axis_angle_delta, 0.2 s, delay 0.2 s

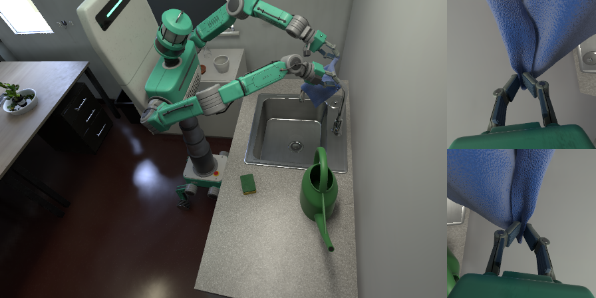R 801 -82 397, 82 19 -54, 53 13 84, 6. L 802 96 397, 82 -21 -54, -52 14 -84, 6. Base. Camera 687 -1046 1217, -26 56 -79, 96 22 -17

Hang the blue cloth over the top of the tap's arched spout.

right position: 1.6 1.0 -4.8; rotation: 0.10 -0.62 0.78 4.1; gripper: 0.7
left position: 1.7 -1.1 -4.8; rotation: -0.21 -0.58 -0.79 3.8; gripper: 0.5
base: 0.0 0.0 0.0
